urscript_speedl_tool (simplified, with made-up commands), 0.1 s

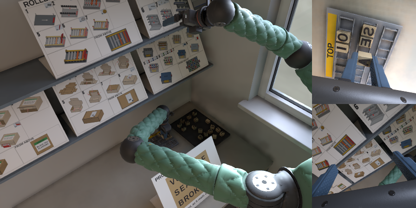R 58 498 981, -61 51 60, 79 46 41, 110. L -21 1373 1211, 0 100 0, 54 0 -84, 25. Base. Camera 1442, -3 67 74, 100 5 0

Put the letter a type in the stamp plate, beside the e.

right: speedl(in_tool([-0.002, -0.003, -0.002, 0.00, 0.00, 0.00]), a=5)
right: rq_move(0)
left: speedl(in_tool([0.005, -0.006, 0.055, -0.01, 0.00, -0.05]), a=5)
left: rq_move(255)
set_base([0.000, 0.000, 0.00])
